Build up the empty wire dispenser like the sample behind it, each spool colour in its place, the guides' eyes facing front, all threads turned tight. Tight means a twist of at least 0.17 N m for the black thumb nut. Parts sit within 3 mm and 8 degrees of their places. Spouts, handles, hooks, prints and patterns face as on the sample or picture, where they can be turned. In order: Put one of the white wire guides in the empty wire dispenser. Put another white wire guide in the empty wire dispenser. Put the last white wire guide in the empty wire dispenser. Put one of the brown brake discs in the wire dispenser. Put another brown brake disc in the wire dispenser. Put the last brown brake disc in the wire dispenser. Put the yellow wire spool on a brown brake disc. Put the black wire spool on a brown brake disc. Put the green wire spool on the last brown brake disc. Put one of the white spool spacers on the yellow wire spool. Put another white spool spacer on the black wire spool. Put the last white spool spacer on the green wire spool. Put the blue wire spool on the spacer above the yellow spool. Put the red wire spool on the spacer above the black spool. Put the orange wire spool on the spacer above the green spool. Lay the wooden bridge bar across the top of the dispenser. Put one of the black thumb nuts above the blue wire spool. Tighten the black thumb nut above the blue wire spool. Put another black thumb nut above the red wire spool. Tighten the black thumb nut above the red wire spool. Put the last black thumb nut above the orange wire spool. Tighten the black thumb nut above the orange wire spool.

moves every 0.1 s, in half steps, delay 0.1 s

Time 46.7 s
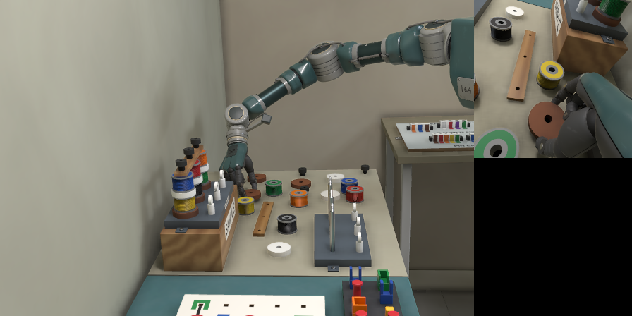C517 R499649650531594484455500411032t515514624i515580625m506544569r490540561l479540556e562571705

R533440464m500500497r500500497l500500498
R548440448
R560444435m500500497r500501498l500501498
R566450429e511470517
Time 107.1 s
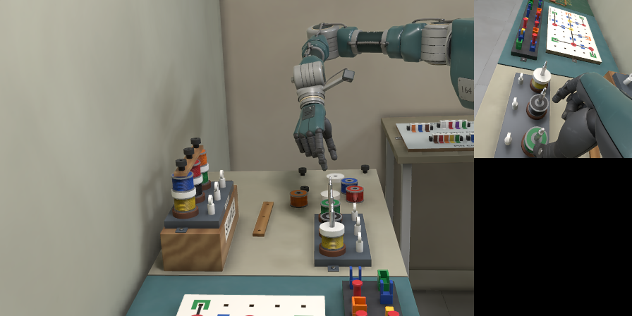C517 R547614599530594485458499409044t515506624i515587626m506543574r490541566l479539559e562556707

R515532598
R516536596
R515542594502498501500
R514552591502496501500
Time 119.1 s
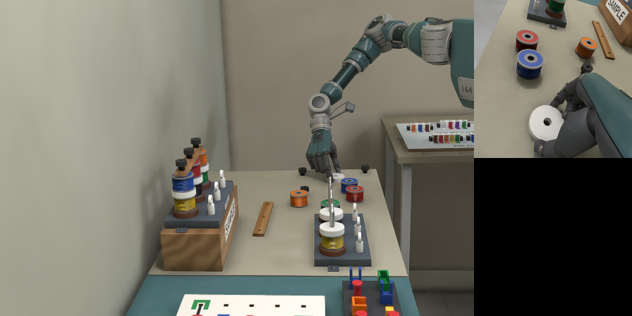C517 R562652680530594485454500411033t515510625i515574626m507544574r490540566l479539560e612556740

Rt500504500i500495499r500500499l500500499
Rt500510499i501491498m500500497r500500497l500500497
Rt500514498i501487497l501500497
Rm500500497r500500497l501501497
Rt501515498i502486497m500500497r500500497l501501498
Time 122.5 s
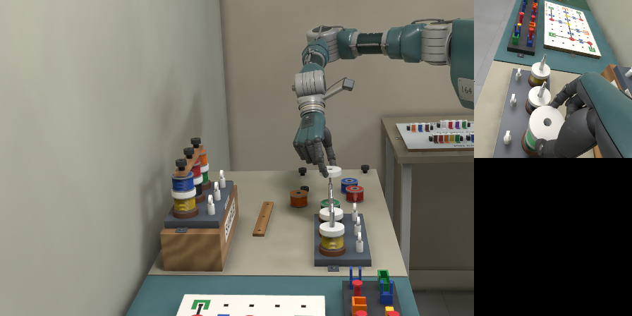C517 R546619596530594484455499411031t515512624i515572625m507545563r490542556l478542551e560558704

R503510497t502514499i501486497r500501499
R504516500
R503522499
R503524499
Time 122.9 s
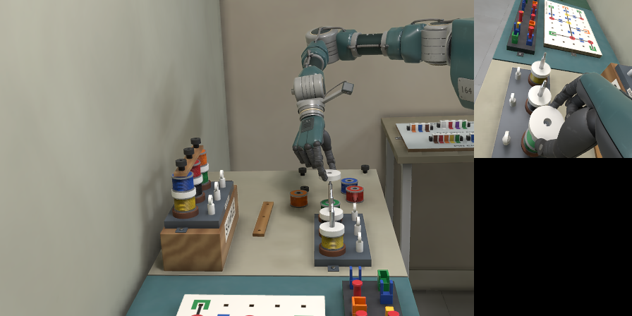C517 R546621596530594484455499411031t515512624i515571625m507545563r490543556l478542551e560559704

R503526499
R503528499
R503534499
R503540499
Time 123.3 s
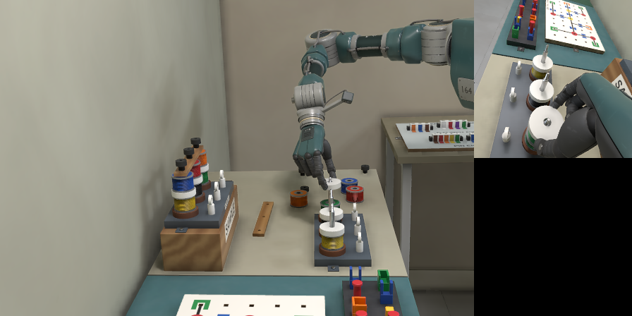C517 R546627596530594484455499411031t516511625i515571625m507545563r490543556l478542551e559561703

R503544499e495512490
R503536499
R503524499
R503512499
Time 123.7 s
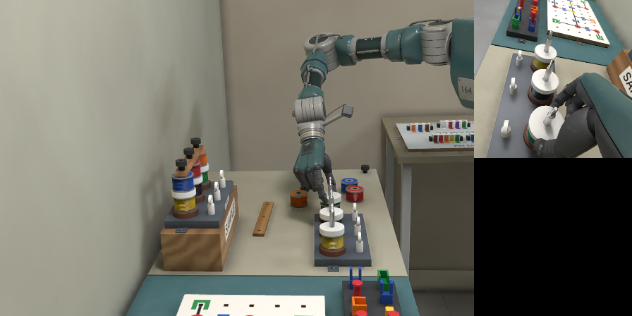C517 R546636596530594484455499411031t516511625i515571625m507545563r490543556l478542551e558564701

Rt499515498
hold
hold
Rt500507500i501493499
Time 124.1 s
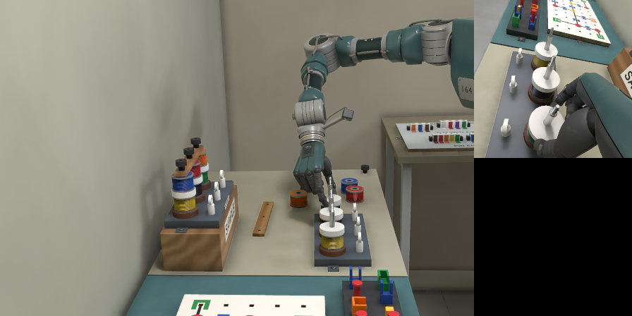C517 R546637596530594484455499411031t516511624i515571625m507545563r490543556l478542551e558565701

R503500499t501500500i500501500
Rt501499500
Rt500499500i500502500
R503498499t500499500i500502500
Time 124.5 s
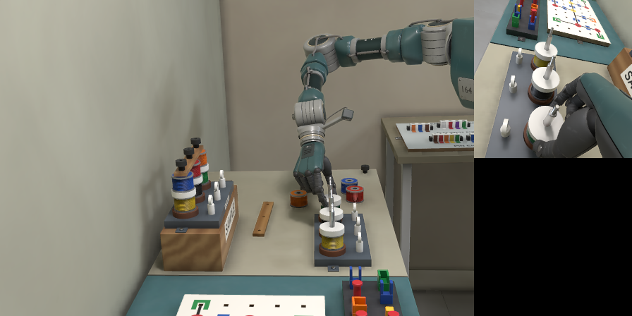C517 R546637596530594484455499411034t517509624i515572625m507545563r490543556l478542551e558565701

R503494499t500498500i500503500
R503482499t499493500i500512500m500499504r500499504l500499503
R504466501t499494500i500512500m500498507
R506448507t499498500m500499509r500498507l501498506
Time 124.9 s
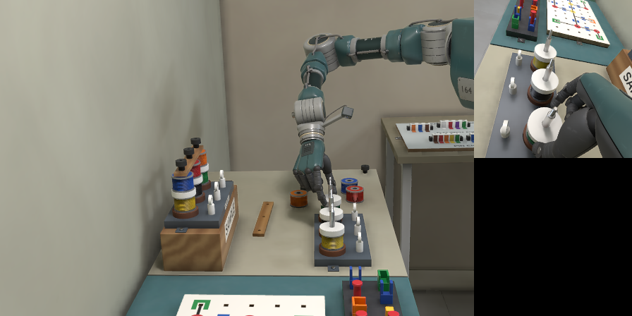C517 R546635596530594484455499411042t516505624i515580626m507544565r490542558l478541552e558564701

R508434512t499502500r500499504l500499504
R515430527501502498500t499504500m500501504l500500503
R521434545501504498500t499504500m500500502r500500502l500500502
R530454567500506500500m500500502r500499503
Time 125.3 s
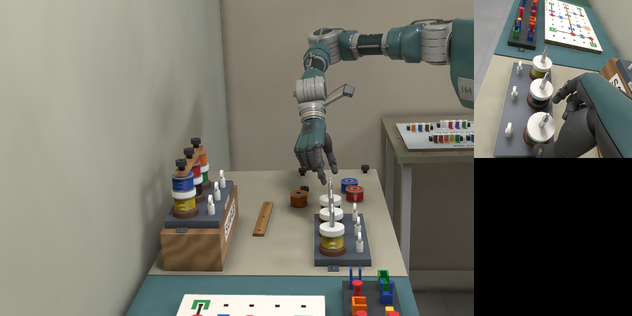C517 R547621600531594484454500411043t515506624i515586625m507543573r490541562l478540557e562560706

R536480585502508501500t500501500r500500502
R537506592502508501500r500500502l501500501
R537524592500508500500
R538536590501508498500
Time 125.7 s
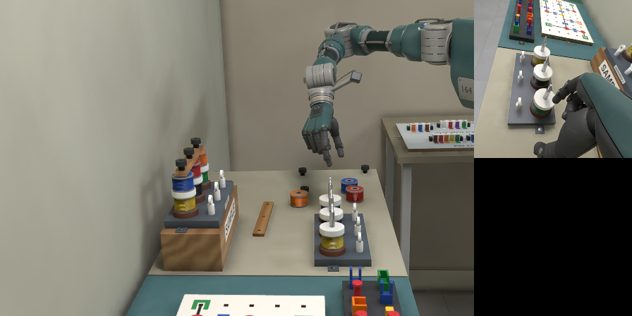C517 R554618618529594482449499414042t515507624i515586625m507543574r490540565l479540558e576558722

R538542590501506498500l500499501
R537548587500506500500
R535550587500508500500
R535550582500508500500e582492532
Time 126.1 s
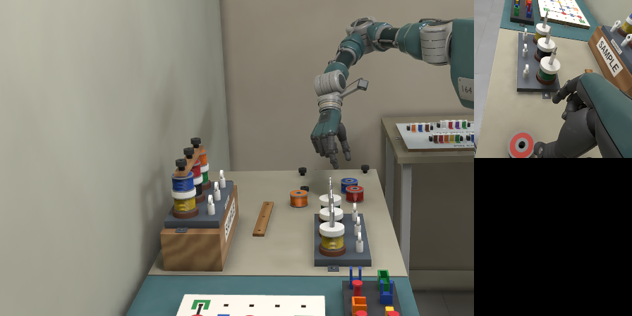C517 R562628638528594480444499417042t515507624i515586625m507543574r490540566l479539559e595557734

R531550574502506501500e570494523
R525548557502504501500e547498516
R518546541
R509540521500502500500
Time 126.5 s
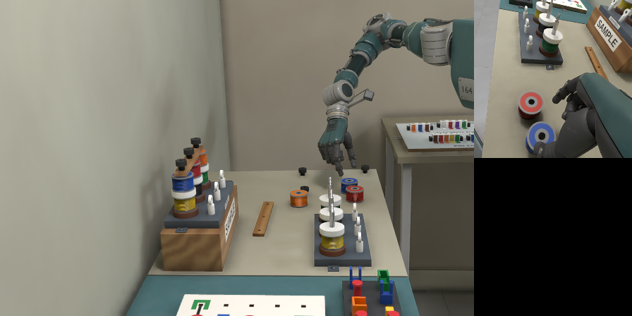C517 R568638652527594479440500420042t515507624i515586625m507543574r490540566l479539560e610555739

R504532506
R501518498
hold
hold
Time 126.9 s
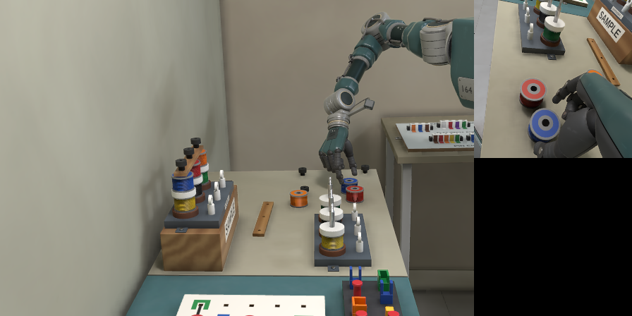C517 R568644654527594479440499420042t515507624i515586625m507543574r490540566l479539560e609555739

hold
R503510497t500504500i500495500
R503520497
R503522497t500504500i500495500
R501518498t500504500i500495500
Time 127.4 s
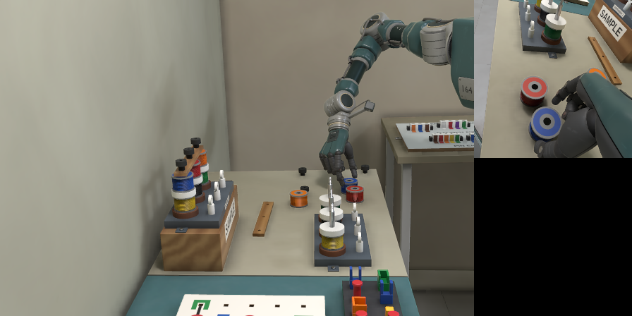C517 R568646654527594479440499420037t515510624i515582625m507543574r490540566l479539560e608556739

Ri500495500
R501502496t500503500i500495500
Rt500504500i500495500
Rt500504500i500495500
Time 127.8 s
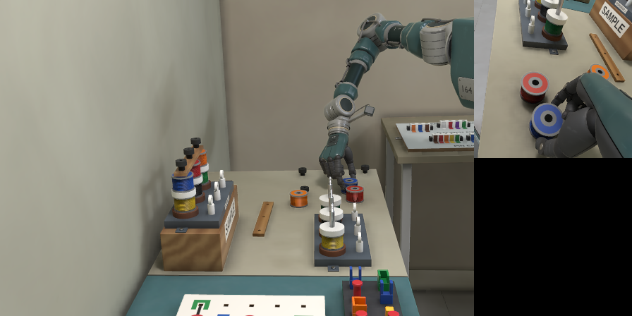C517 R568648654527594479440499420031t515514624i515576625m507543574r490540566l479539560e606556738

Rt500501500i500498500
Rt501506499i501494499m500500499r500500499l500500499
R503496497t501511499i502489498m500500497r500500497l501500497
R503484497t501513498i502487497
R501466496t501514498i501486497m500500497r500500497l501501497
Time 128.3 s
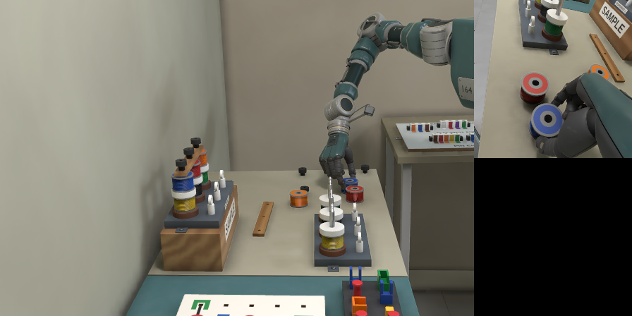C517 R568648654527594479440500420028t515515624i515574625m507543572r490540564l479539558e606556738

R501448492t501514498m500500497r500500497l501500497
R498434482i501487498m500500497l500500498
R493428458501498498500m500500497r500500497l500500498
R485430434501496498500
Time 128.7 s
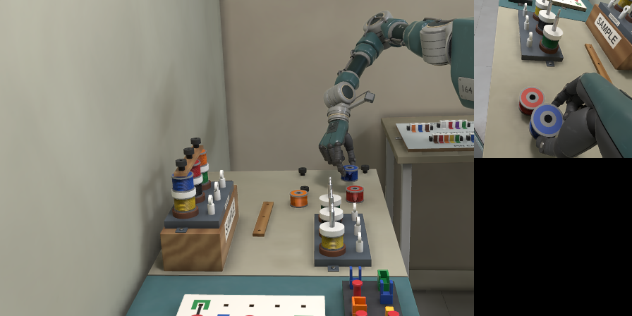C517 R568636652527594479440500420027t515516624i514573625m507543569r491540561l479539555e611554740

R479438417500496500500m500500497r499500497l500501498
R476446407500496500500
R476454403500496500500m500500497r500501498l500501498
R475458400500496500500
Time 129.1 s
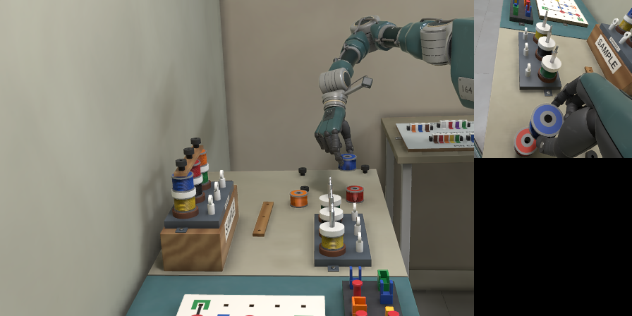C517 R563624634528594481443500418027t515516624i515573625m507543565r490540558l479540553e599556736

R476462401499496502500
R477464399499494502500m500501499r499501499l500501499e405500435
R477466399e409494426
R475468398500496500500e415490422
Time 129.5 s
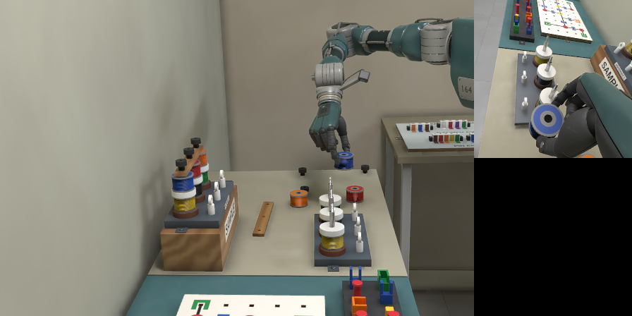C517 R557616613529594482446500416028t515516624i515573625m507544564r490541557l478541551e578558723

R477470399500494500500m500501499r500502499
R477472399499494502500
R475474398497496501500
R475476398497496501500
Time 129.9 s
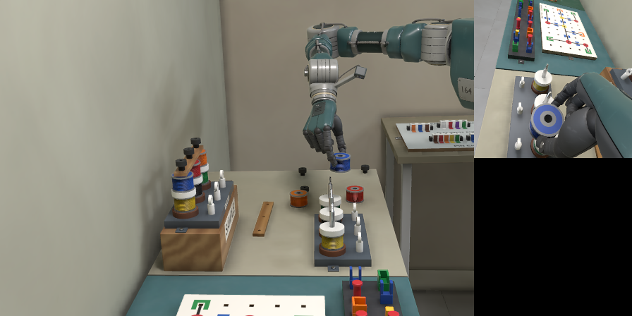C517 R551611592529594483449500414028t515516624i515573625m507545563r490543556l478542551e560556705

R475480398499496502500
R476486396499496502500
R476494401499496502500e469496402
R478504408500496500500e476498407
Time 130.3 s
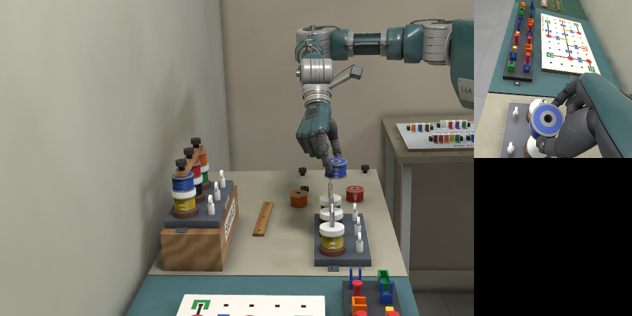C517 R545607570530594484452500412028t515516624i515573625m507545563r490543556l478542551e550555684

R482518424499496502500e484508425
R488530444
R495532470
R499526487
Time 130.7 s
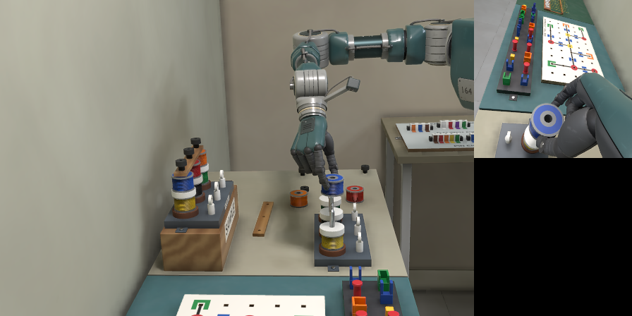C517 R541612555530594485454500411028t515516624i515573625m507545563r490543556l478542551e546557667

R501516496498500499500
hold
hold
hold
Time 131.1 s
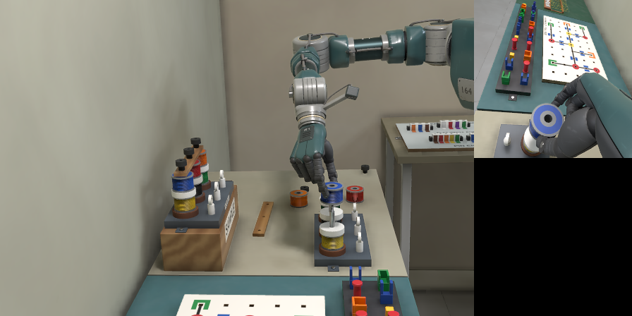C517 R541615554530594484454499411028t515516624i515573625m507545563r490543556l478542551e546559665

hold
hold
R504498501
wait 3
R503506499499500497500
R503514499
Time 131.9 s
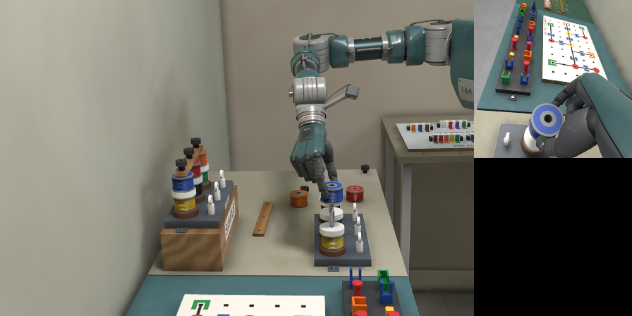C517 R541615554530594484454499411028t515516624i515573625m507545563r490543556l478542551e546559666

R502520501499500497500
R503522499
R503524499
R503526499
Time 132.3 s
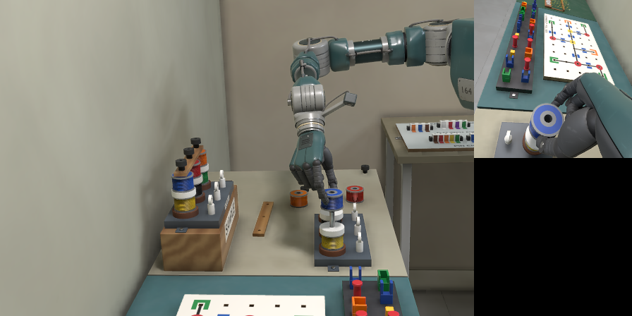C517 R541620554532593483454499411028t515516624i515573625m507545563r490543556l478542551e546562666

R503526499
R503526499
R503528499
R503530499e501510496
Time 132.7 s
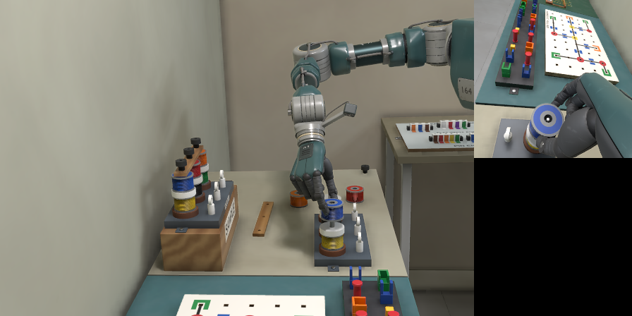C517 R541625554532593483454499411028t515516624i515573625m507545563r490543556l478542551e546565665

R504526500
R503516499
R503508499
hold
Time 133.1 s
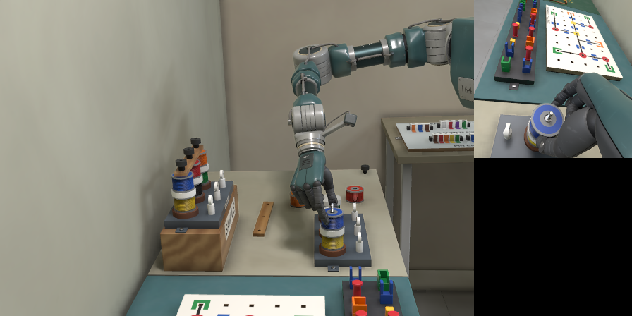C517 R541630554532593483454499411028t515516624i515573625m507545563r490543556l478542551e547567664

hold
Rt500507499i501493499
R504500500t499500500i500500501
Rt500499500i500501500
R502498501t500499500i500501500
Rt500498500i500502499
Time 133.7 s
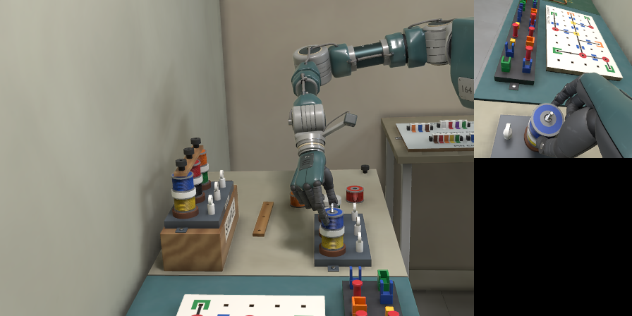C517 R541630554532593483454499411030t515515624i515575626m507545563r490543556l478542551e547567664

R503494499t500497500i500502500
R504480501t500492500i500510500m500499504r500498504l500499503
R507464505t500494500m500498507
R512450520t500497500m500499508r500498507l501498506
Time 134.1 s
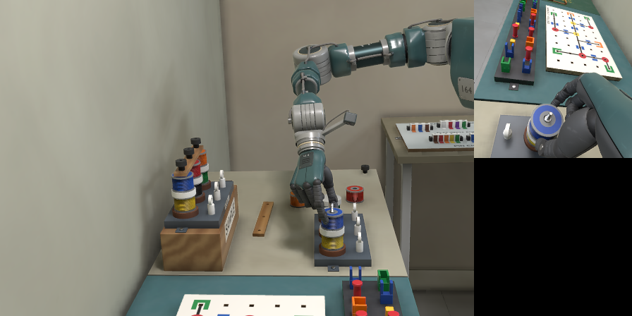C517 R541629555532593483454500411036t515511624i515579626m507545563r490543556l478541551e547566665

R515444538m500500507r500500504l500499504
R524450565r500500504l500500503
R532464588m500500503r500500502l500500502e519476589
R538484601r500500502e528484599
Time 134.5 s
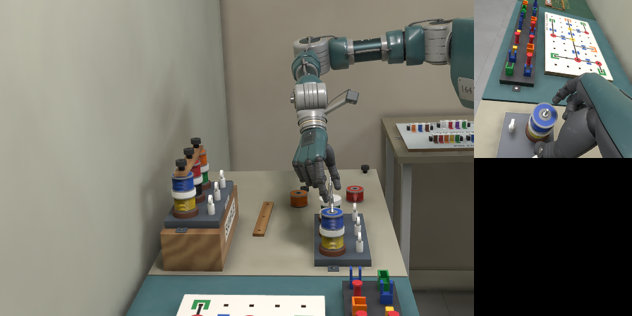C517 R544618563532593483454499411042t515508624i515586626m507544572r490541563l478540557e547561674

R539498603502500501500r500500502e536494600
R538512605l501500501e544498601
R539516603502498501500r500499501
R539522603
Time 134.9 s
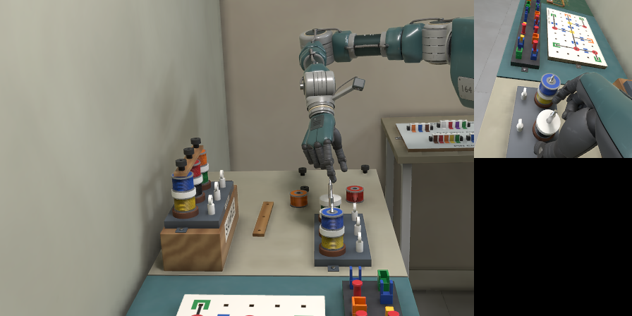C517 R551617585531594483454499411041t515508624i515586626m507544574r490541565l478540558e555559696

R537524603l500499501
R537528603
R538530601
R536534600502500501500
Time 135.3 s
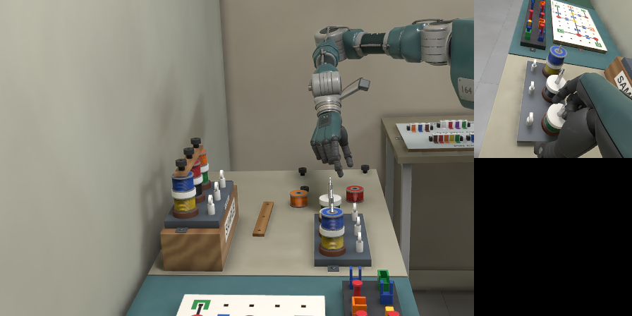C517 R559622607531594483454499411041t515508624i515586626m507544574r490540566l479539560e570560716

R535538597
R535544593
R532552583
R522558558
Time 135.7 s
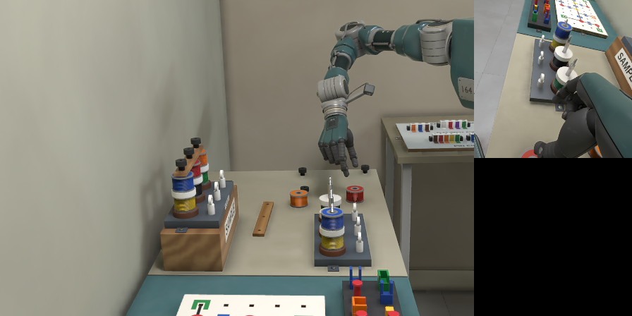C517 R566630629530594484454499411041t515508624i515586626m507544574r490540566l478539560e589559731

R515558534502498501500
R508548514
R503536503
R501518498
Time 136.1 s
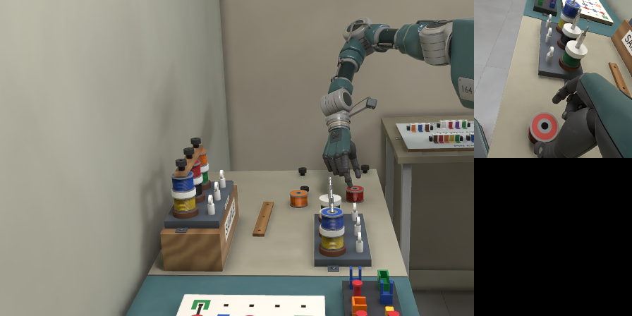C517 R569641638530594484455499411041t515508624i515586626m507544574r490540566l478539560e593558733

hold
hold
R503498497
R503500497t500502500i500498500
R503510497t500505500i500496500
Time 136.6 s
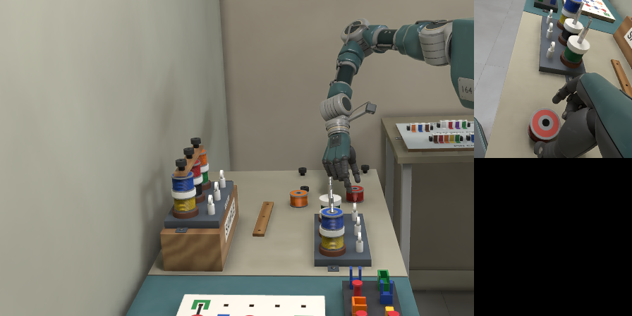C517 R569644638530594484455500411041t515508624i515586626m507544574r490540566l478539560e592559733

R505520498i500496500
R503522497t500504500i500496500
R503520499t500503500i500495500
Rt500503500i500495500
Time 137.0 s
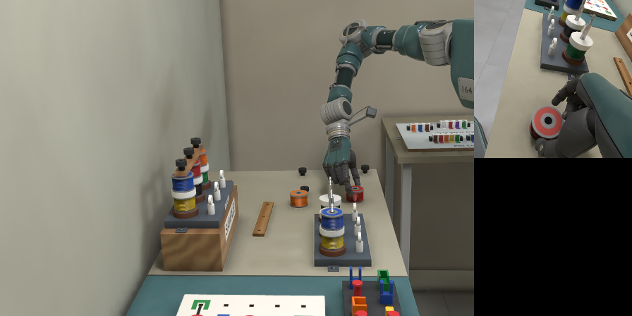C517 R569647638530594484455500411035t515512624i515581626m507544574r490540566l478539560e590560732

Rt500503500i500495500
Rt500504500i500494500
Ri500499500
Rt501502500i501497500
Rt501507499i501492498m500500499r500500498l500501498
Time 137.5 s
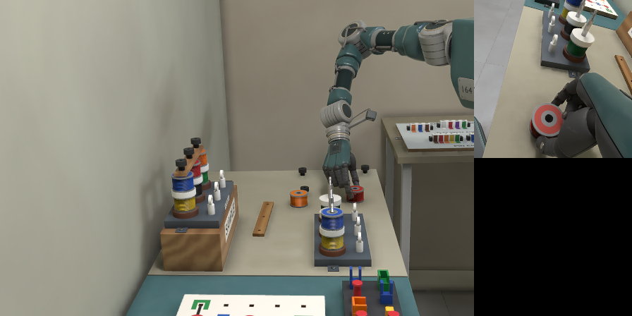C517 R569649638530594484455500411029t514515624i514576626m507544574r490540566l478539560e590560731

Rt501512498i501487497m500500497r500500497l501500497
R503500497t501513498i501487497l501501497
R501492496t501514498i502487498m500500497r500500497l501501497
R502476494m500500497r500500497
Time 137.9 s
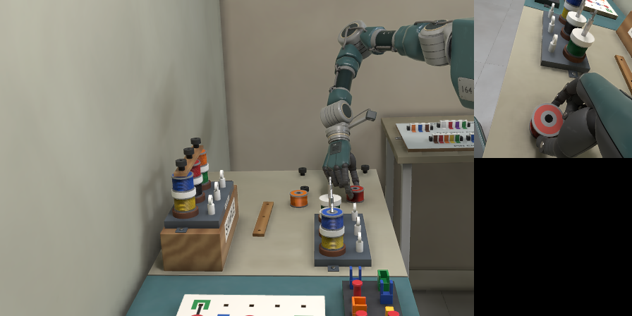C517 R569649638530594484455500411028t515516624i515574625m507544571r490540563l479539557e590560731

R499458487m500500497l500500498
R493444478m500500497r500500497l500500498
R489436463
R482430446m500500497r500501497l500501498
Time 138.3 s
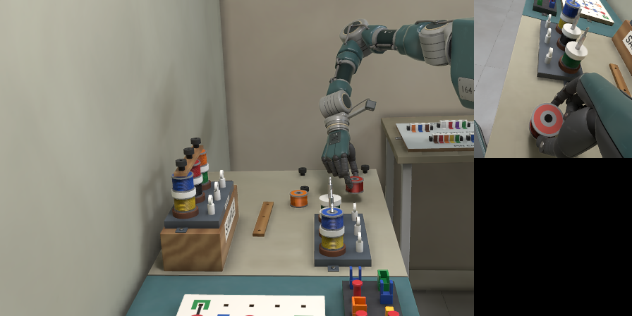C517 R568639635530594484455500411027t515516624i515574625m507544567r490540560l479540554e591559732

R476430430
R470434422i501487498m500500497l500501498e437498463
R471438416m500501498r500501499
R469442415
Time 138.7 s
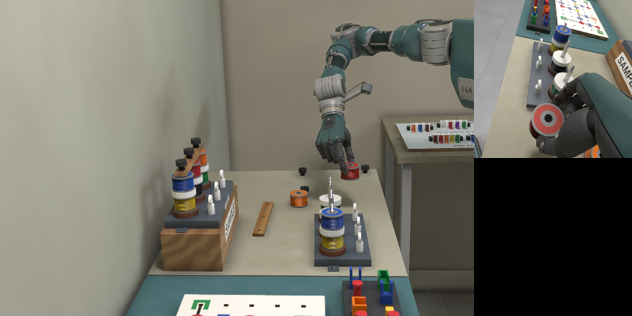C517 R562625620530594485455500411028t515516624i515574625m507544564r490541557l478541552e582559727

R470448413
R468450410500502500500m500501499r499501499l500501499
R468454410
R467456408
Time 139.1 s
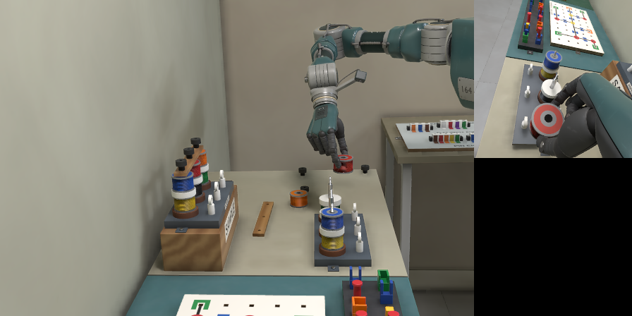C517 R554614601531594485455500411028t515516624i515574625m507545563r490542556l478542551e566558713

R465466407
R467478410e451488416
R472496423e464496428
R480516441e475506443
